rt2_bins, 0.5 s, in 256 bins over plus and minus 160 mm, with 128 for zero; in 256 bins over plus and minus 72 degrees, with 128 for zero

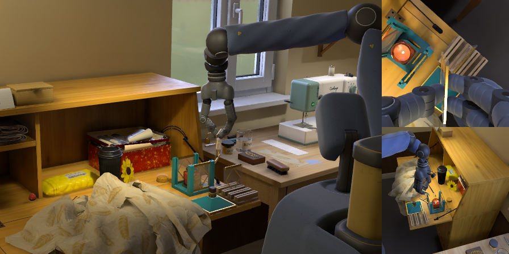R 690 -50 231, -3 -8 -100, -70 -71 8, 0, tips 0 -10 176, 15 9 178, -15 10 177. Base. Camera -824 900 740, 84 -47 -27, -48 -88 3

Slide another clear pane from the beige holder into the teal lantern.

0 173 181 124 125 126 199 255 128 128 128 128 128 128 128 128 128 128 128 128
